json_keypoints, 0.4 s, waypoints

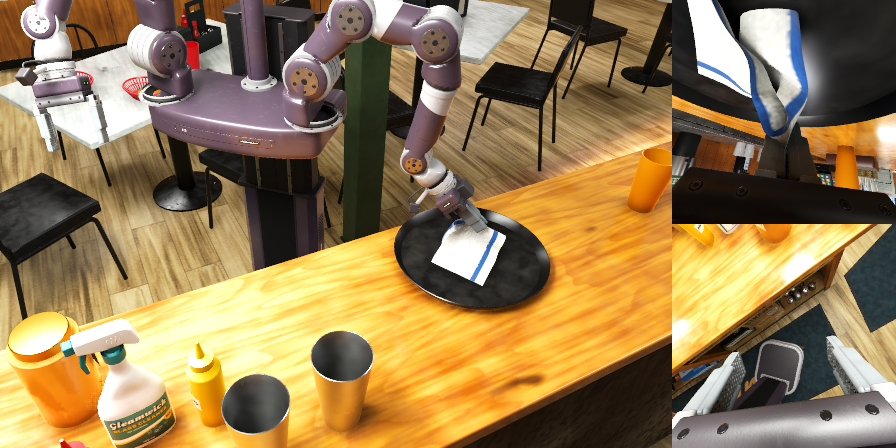R 339 -213 1263, 30 26 -92, 37 -92 -14, 94. L 40 590 1030, -3 73 -69, -100 -4 0, 7. Camera 1067 582 1802, -74 -25 -62, -32 95 0
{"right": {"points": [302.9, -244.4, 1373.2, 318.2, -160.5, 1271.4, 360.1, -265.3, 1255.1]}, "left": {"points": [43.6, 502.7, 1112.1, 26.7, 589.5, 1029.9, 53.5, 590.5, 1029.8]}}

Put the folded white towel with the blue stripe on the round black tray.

{"right": {"points": [302.5, -244.3, 1373.3, 317.9, -160.5, 1271.4, 359.8, -265.3, 1255.2]}, "left": {"points": [-9.6, 500.3, 1078.6, -25.8, 587.1, 996.4, -1.4, 588.1, 996.3]}}
